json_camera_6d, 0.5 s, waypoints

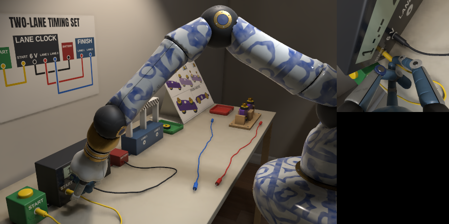R -240 210 759, -45 75 48, 77 60 -22, 13, tips 0 28 99, 8 2 144, -8 2 145. Base. Camera 475, 1 -95 -30
{"arm": {"position": [-0.240, 0.210, 0.759], "rotation": [0.457, -0.267, 0.848, 0.767, 0.601, -0.225], "gripper": 0.013, "thumb": [0.000, 0.028, 0.099], "index": [0.008, 0.002, 0.144], "middle": [-0.008, 0.002, 0.145]}, "base": [0.000, 0.000, 0.000]}

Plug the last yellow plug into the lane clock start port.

{"arm": {"position": [-0.239, 0.210, 0.758], "rotation": [0.458, -0.267, 0.848, 0.767, 0.600, -0.225], "gripper": 0.024, "thumb": [0.000, 0.028, 0.100], "index": [0.015, 0.007, 0.144], "middle": [-0.015, 0.006, 0.145]}, "base": [0.000, 0.000, 0.001]}
